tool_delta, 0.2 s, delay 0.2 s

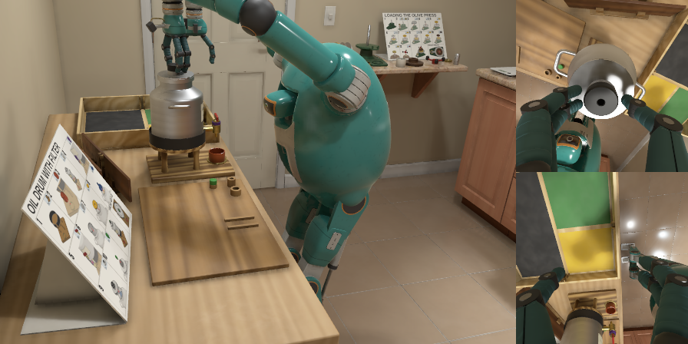R -217 410 1856, 0 100 1, 97 0 22, 108, tips 0 -63 145, 12 62 147, -12 62 146. L -232 347 1484, 1 100 0, -59 1 81, 56, tips 0 37 146, 12 -36 147, -12 -36 147. Base. Camera 683, 2 42 91, 100 -4 0

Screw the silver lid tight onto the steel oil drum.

R500500500500500500501t500500500i500501500m500501500 L502500500500500401501t500500500i500500500m500499500
